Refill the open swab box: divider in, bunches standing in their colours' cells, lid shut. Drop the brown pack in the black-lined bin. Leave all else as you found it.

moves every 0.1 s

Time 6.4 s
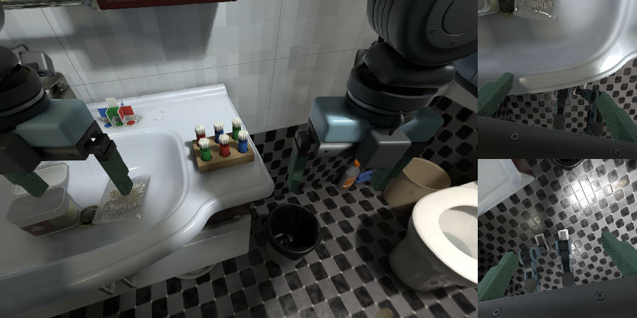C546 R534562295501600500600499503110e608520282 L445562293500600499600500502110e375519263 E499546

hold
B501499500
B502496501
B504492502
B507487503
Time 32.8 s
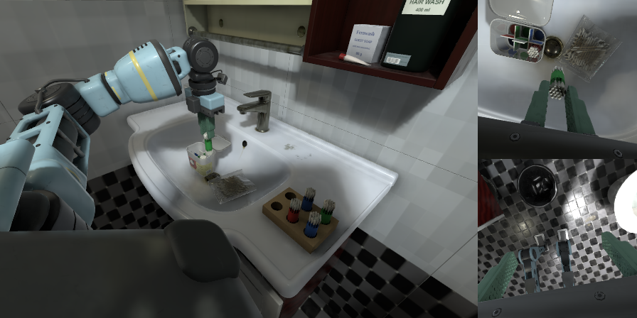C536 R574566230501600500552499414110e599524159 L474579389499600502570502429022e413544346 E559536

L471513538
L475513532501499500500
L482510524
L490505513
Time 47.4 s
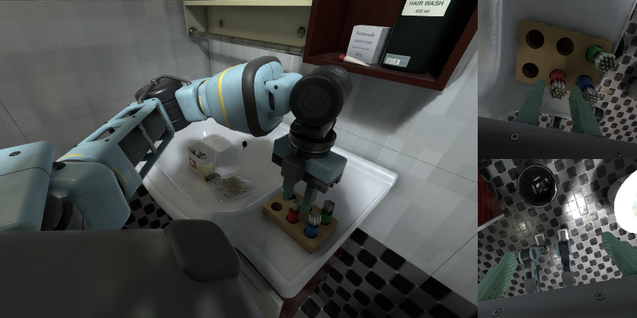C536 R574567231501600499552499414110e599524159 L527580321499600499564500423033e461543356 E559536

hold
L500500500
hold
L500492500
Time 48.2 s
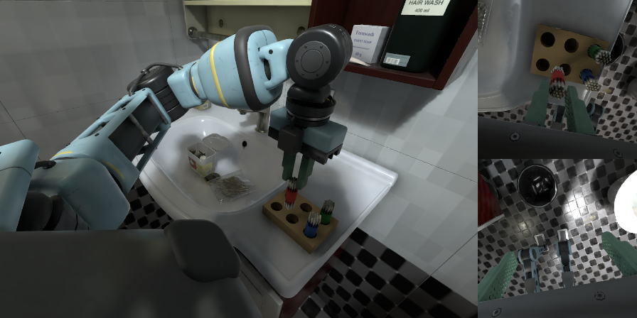C536 R574566230500600499552499414110e599524159 L524567326500600500565500424022e459537356 E559536

L474494537500499501500e461497501
L471505542500499501500
L471509544
L470509543501498500500
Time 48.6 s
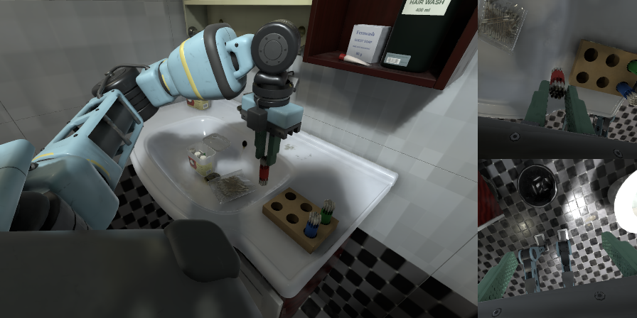C536 R574566230501600499552499414110e599524159 L514568341499600500565501424022e442538356 E559536

L470509542
L470508543
L471508543501499501500
L471508543501498501500
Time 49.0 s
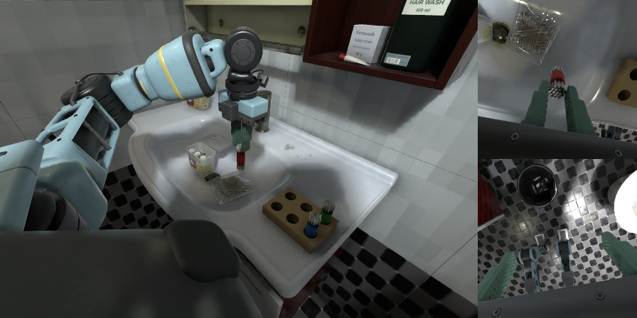C536 R574566230501600499552499414110e599524159 L499572362498600500567501426022e428541353 E559536

L471508543
L471508543501498500500
L470509543
L470508543501499500500
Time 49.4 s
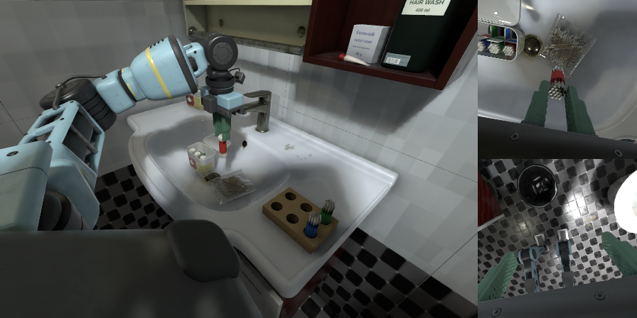C536 R574566230501600499552499414110e599524159 L486576381498600501569502427022e420543350 E559536

L471508542501499501500
L471508542501498501500
L471509543
L472510542501499500500
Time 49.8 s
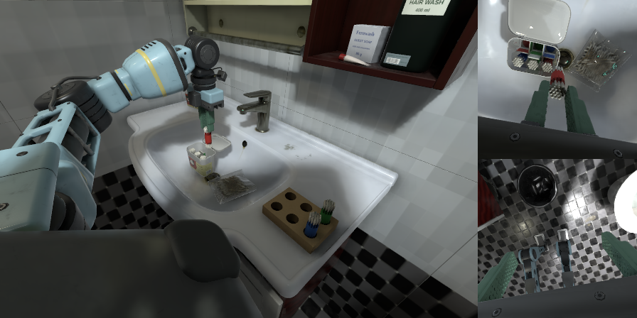C536 R574566230501600499552499414110e599524159 L473580399498600501570502429022e418543349 E559536

L473511540
L476512536
L481511529
L488508519
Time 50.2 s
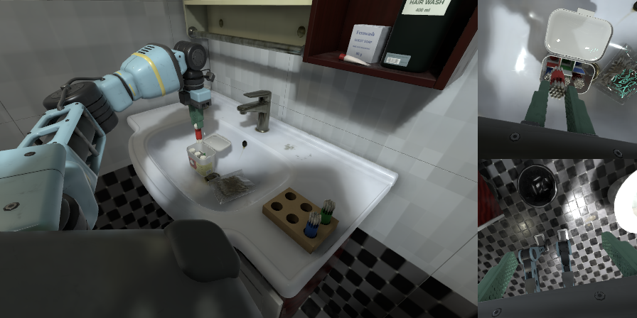C536 R574566230501600499552499414110e599524159 L463584413498600501570502429022e421544350 E559536

L495503508
L500500502
L501500500501500500500
L501500500
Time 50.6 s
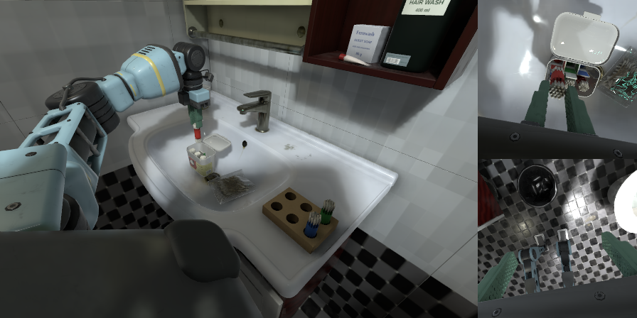C536 R574566230501600499552499414110e599524159 L463585415498600502570503429022e421544351 E559536

hold
L501505500
L500515500
L499523500
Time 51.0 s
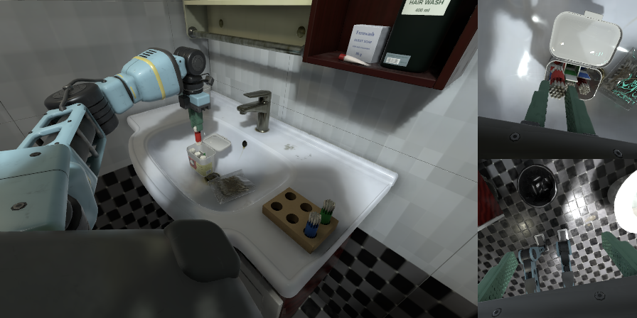C536 R574566230501600499552499414110e599524159 L463589415498600502570503429022e421544350 E559536

L499526501
L499527501
L499526501
L499523500
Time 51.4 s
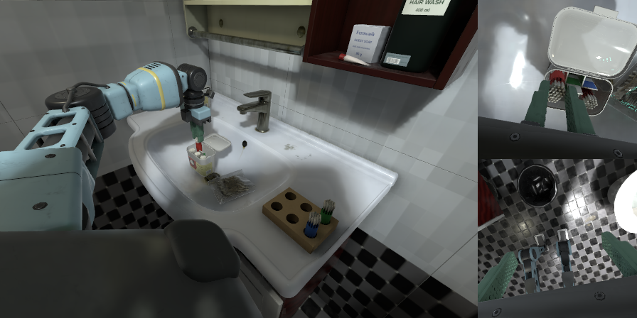C536 R574566230501600499552499414110e599524159 L463601415498600502570503429022e420546350 E559536

L500519500
L500512500
L500505500
L500501500
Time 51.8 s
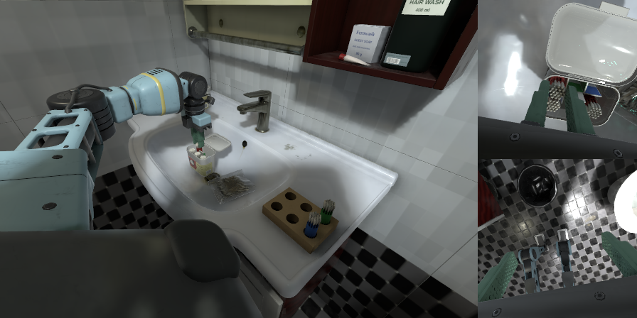C536 R574566230501600499552499414110e599524159 L463605415498600502571503429022e420546350 E559536

hold
hold
L500500500500500500511
hold
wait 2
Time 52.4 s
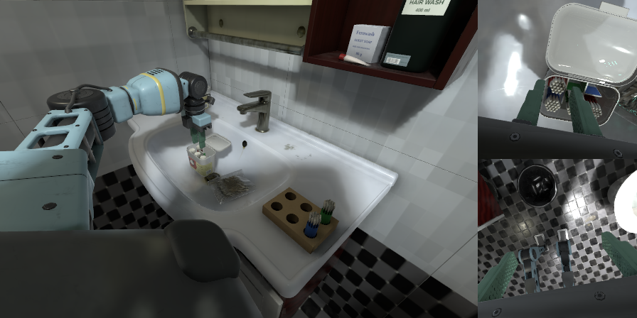C536 R574566230501600499552499414110e599524159 L463605415498600502570503429033e420546350 E559536

L501491499
L503476497
L510468489
L521470476
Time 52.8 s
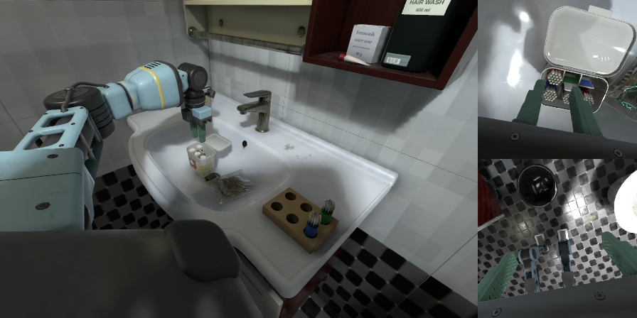C536 R574566230501600499552499414110e599524159 L465597413498600502571503429033e419545350 E559536

L530477465499501500500
L534483460
L535487459499501500500
L536489458499502499500
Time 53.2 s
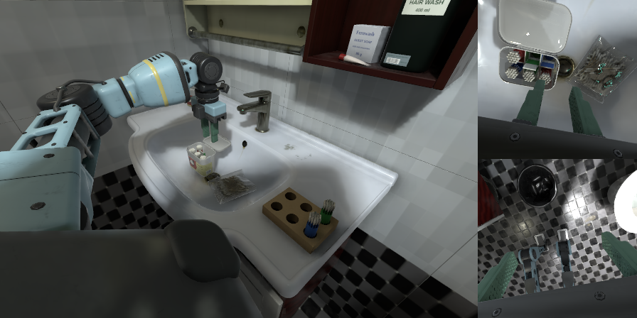C536 R574566230501600499552499414110e599524159 L476589399498600502570503428033e418544349 E559536

L536489458
L536489458499501500500
L536488458499501500500
L536488459499502500500
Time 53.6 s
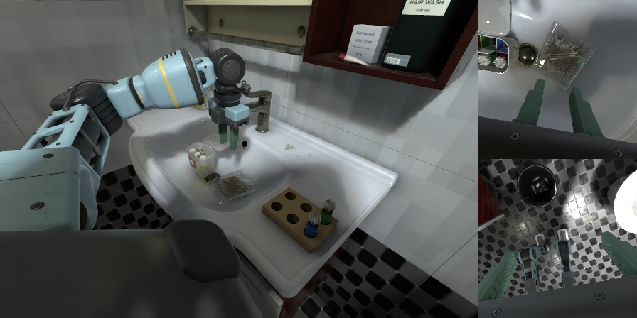C536 R574566230501600499552499414110e599524159 L494583378498600501568502427033e424545351 E559536

L535488459e523499508
L536489458499502499500e527497508
L536488459
L536488458499501500500
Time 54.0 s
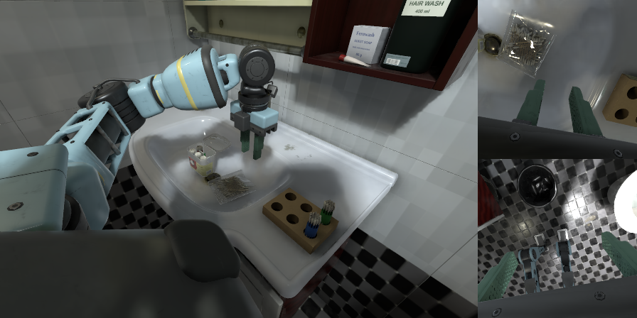C536 R574567230501600499552499414110e599524159 L509578361499600501566501425033e436545355 E559536

L535488459499501500500
L535489459499502500500
L536491458e541492502
L536492458499501499500e541485499
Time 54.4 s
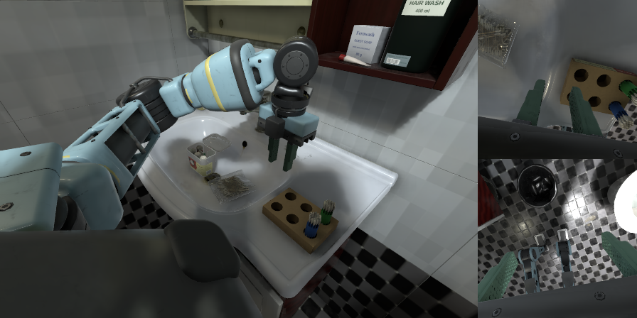C536 R574566230501600499552499414110e599524159 L524574343498600500565501424033e453544357 E559536

L536494458e539483497
L535498459e542487494
L531500464e538492493
L526501470e534497492
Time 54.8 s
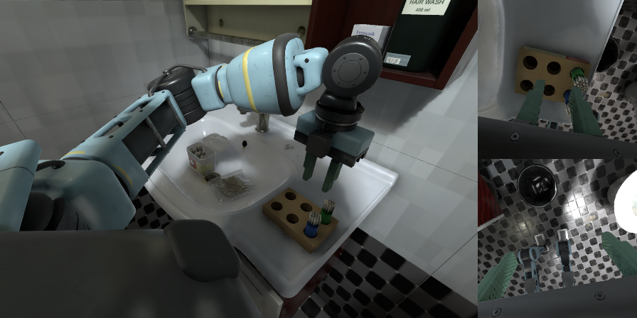C536 R574566230501600499552499414110e599524159 L539572325499600500564501424033e471538355 E559536

L517501480e522498494
L507501491
hold
hold
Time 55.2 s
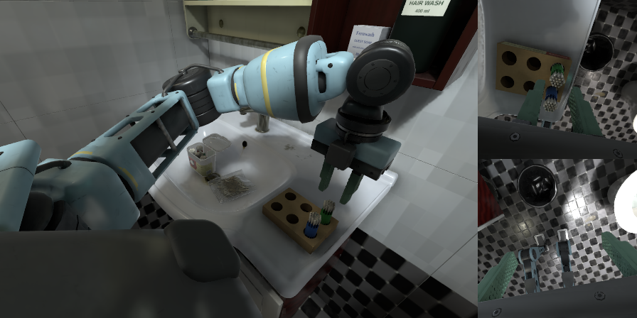C536 R574567231501600499552499414110e599524159 L544572320499600500565500424033e477537353 E559536

hold
L500509501
L500518501499501500500
L500519501
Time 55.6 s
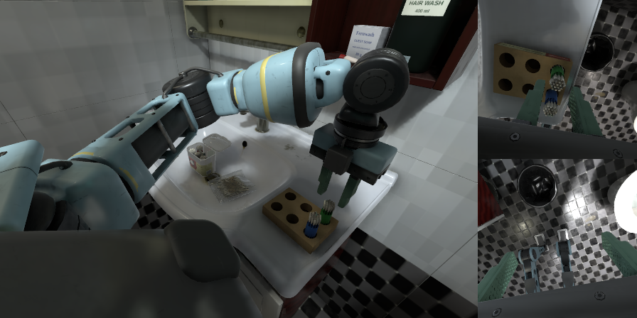C536 R574567231501600499552499414110e599524159 L544576320499600499564500423033e476539353 E559536

L500514500
L500507499
L500503500
hold
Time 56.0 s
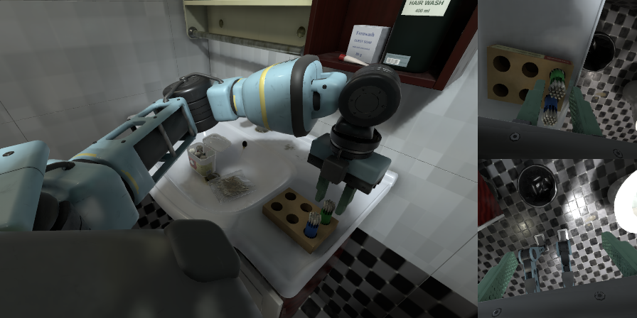C536 R574567231501600499552499414110e599524159 L544580320499600498564499423033e476541354 E559536

hold
L500500500500500500487
hold
hold
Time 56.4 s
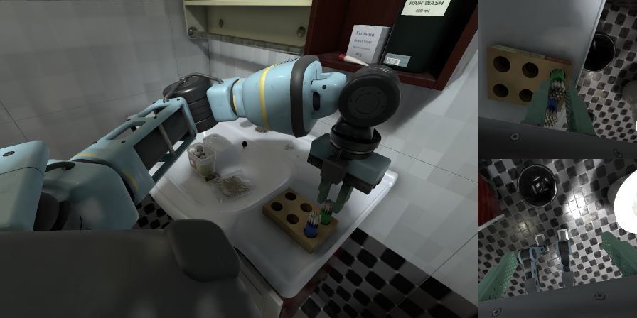C536 R574567231501600499552499414110e599524159 L544580320499600498564499423022e476541354 E559536

hold
L500497500
L500484500
L499471502e500483499
Re500501501 L491467511500499500500e488476501
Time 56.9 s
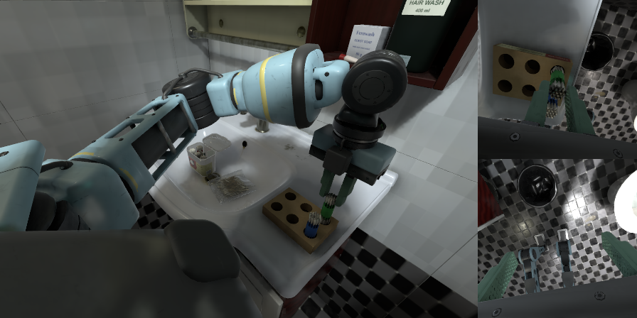C536 R574566230501600499552499414110e599524159 L544574321499600498564499423022e476538353 E559536

L481471522e476482504
L472486532500499500500e467494506
L467501538501499500500e460504507
L466508540e457510506
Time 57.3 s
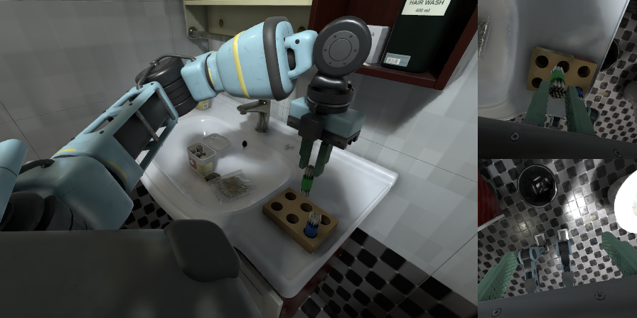C536 R574566230501600499552499414110e599524159 L533567333499600499565500424022e462534356 E559536

L466509540501499500500e458509503
L466509541500498501500e459509501
L466508541500498501500e462508499
L466508541e463508497
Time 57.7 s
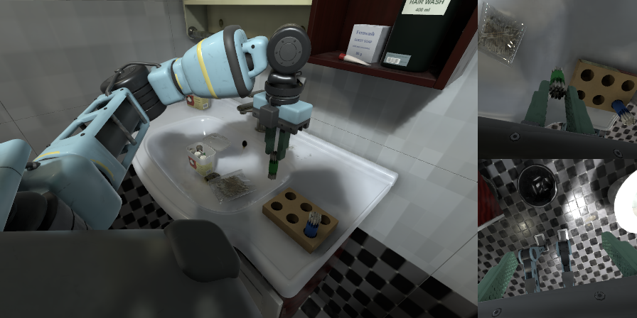C536 R574566230501600500552499414110e599524159 L518570351499600499567500426022e445538356 E559536

L466509540501499500500e466506495
L466509540501498501500
L466508540501498501500
L466508541
